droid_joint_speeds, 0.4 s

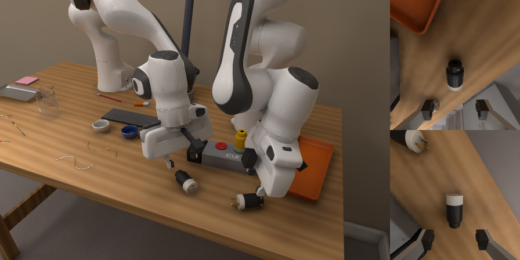R joints 47 51 15 83 -17 34 3, 453 297 91, 10 22 -97, 90 -43 0, 60. L joints 1 7 -20 155 49 21 -116, 429 502 91, 15 -19 -97, 78 62 0, 60. Camera 985 660 596, -72 -44 -54, -52 86 0

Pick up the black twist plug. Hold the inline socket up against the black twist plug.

[0.01, 0.06, -0.02, -0.02, -0.01, -0.04, 0.00, 0.25, -0.03, 0.13, 0.07, -0.05, 0.23, -0.03, -0.19, 0.25]
